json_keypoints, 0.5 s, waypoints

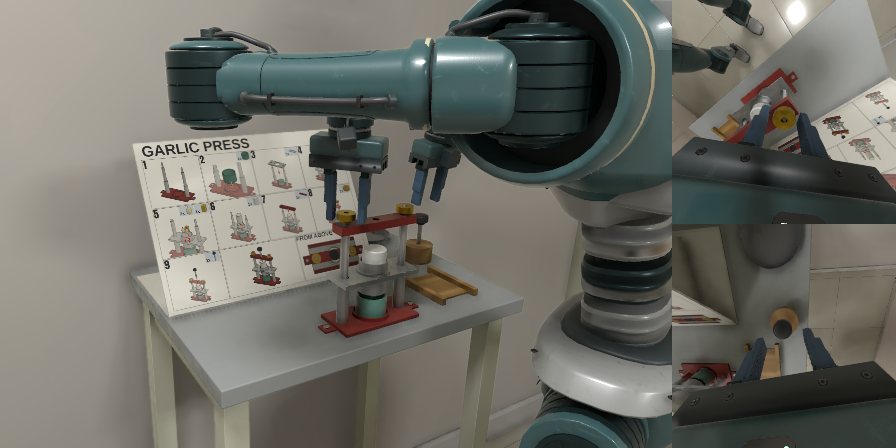R 432 -309 138, 14 3 -99, -15 -99 -5, 52. L 382 38 194, 0 0 -100, 94 35 0, 39. Base. Camera -137 752 473, 57 -76 -32, -79 -61 3
{"right": {"points": [415.5, -311.8, 257.1, 437.6, -273.1, 140.0, 426.6, -344.0, 136.6]}, "left": {"points": [381.9, 38.1, 313.6, 409.4, 48.1, 193.5, 354.3, 27.4, 193.6]}, "base": [0.0, 0.0, 0.000]}

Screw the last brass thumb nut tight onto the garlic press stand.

{"left": {"points": [381.4, 37.5, 312.2, 386.3, 67.1, 192.4, 376.7, 9.0, 192.1]}}
